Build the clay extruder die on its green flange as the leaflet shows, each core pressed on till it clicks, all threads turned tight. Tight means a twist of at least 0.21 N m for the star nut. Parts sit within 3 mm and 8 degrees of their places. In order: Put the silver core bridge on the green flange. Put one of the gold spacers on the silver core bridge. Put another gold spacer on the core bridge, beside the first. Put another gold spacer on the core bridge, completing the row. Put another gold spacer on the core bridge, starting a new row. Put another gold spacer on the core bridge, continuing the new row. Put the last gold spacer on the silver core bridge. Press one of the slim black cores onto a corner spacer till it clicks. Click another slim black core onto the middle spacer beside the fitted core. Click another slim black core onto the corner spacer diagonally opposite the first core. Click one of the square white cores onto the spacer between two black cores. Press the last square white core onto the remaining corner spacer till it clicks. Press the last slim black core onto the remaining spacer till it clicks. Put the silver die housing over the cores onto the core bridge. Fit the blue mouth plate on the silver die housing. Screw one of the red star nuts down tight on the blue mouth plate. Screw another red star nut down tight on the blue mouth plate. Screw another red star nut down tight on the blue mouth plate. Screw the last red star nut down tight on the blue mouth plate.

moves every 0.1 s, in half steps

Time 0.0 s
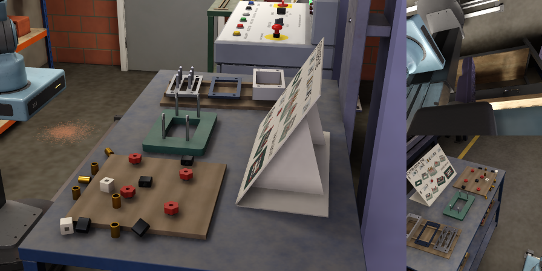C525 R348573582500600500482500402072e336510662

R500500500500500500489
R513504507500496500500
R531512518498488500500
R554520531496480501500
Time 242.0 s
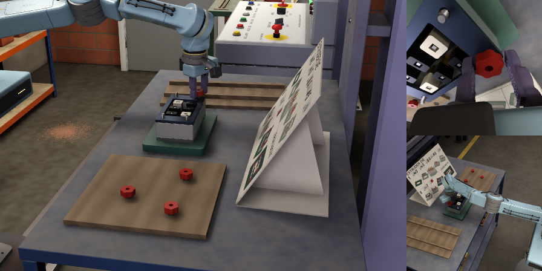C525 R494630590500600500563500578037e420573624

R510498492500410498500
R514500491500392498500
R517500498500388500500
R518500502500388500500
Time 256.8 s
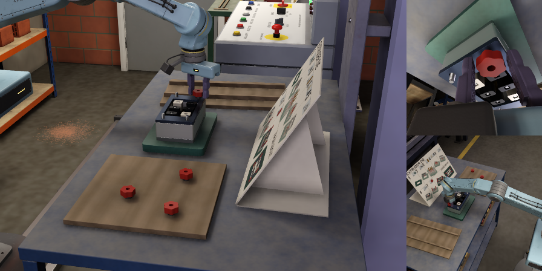C525 R493631595499600500588501452037e416558614

R495500485500396498500
R499500485500396500500
R503498486500424500500
R505500495500466500463
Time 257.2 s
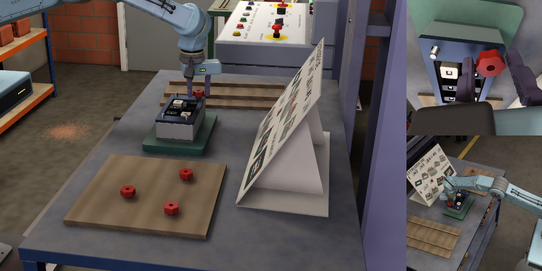C525 R493630592500600500598500521037e416557610

R505500505500520500500
R502500511500572500500
R501500513500600500500
R503500513500606500500
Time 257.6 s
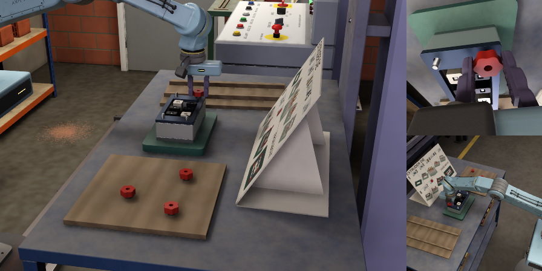C525 R493630594500600501598500480030e416558612

R505500514500608500500
R507500512500608502500
R510500509500606502500
R511500507500606502500e508530518
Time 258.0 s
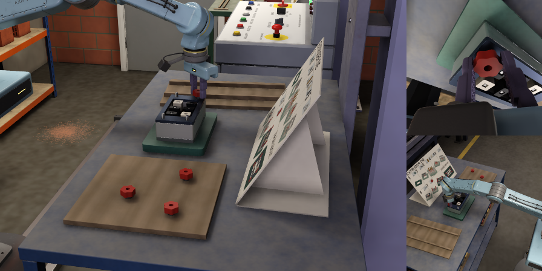C525 R495630596500600500553500415029e417562616

R511500505500606502500e509532514
R512500501500606502500e507534504
R513500499500608500500e511534496
R513500497500604500500e508532492
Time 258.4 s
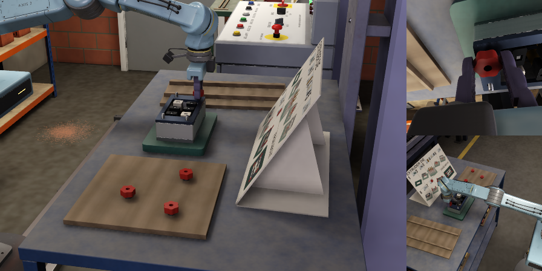C525 R498631597500600500475500403029e419568618

R512500494500602500500e509532488
R510500492500602500500e510530484
R509500490500602500500e508530483
R505500489502602500500
